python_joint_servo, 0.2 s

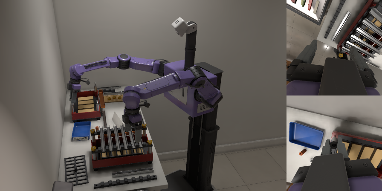R joints 104 38 70 45 -48 -89 28, 701 -392 1051, 26 2 -97, 7 -100 0, 20. L joints 141 18 17 64 5 -98 36, 602 300 1162, 0 0 -100, 0 -100 0, 94. Torso joints 780. Base. Camera 1119 1344 1975, -43 -78 -46, -87 49 -1
right.servo_j([1.819, 0.657, 1.215, 0.792, -0.840, -1.555, 0.488])
right.gripper.move(0.020)
left.servo_j([2.460, 0.313, 0.299, 1.112, 0.089, -1.706, 0.636])
left.gripper.move(0.094)
torso.move(0.780)
base.move(0.000, 0.000, 0.000)

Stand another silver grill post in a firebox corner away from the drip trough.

right.servo_j([1.811, 0.659, 1.211, 0.796, -0.845, -1.539, 0.483])
right.gripper.move(0.014)
left.servo_j([2.461, 0.314, 0.298, 1.114, 0.088, -1.705, 0.636])
